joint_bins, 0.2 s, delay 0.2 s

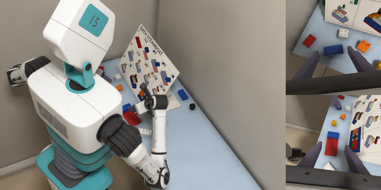R joints 16 15 -28 127 -132 95 -23, 371 7 156, 17 63 -76, 97 -26 0, 69. L joints -6 50 -13 120 -155 69 41, 455 355 45, 55 8 -83, 13 -99 0, 86. Torso joints 388. Base. Camera -416 -739 1433, 50 45 -74, 69 -72 2

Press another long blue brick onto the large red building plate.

128 128 128 128 128 128 128 137 131 125 125 121 127 125 126 171 128 128 128 128
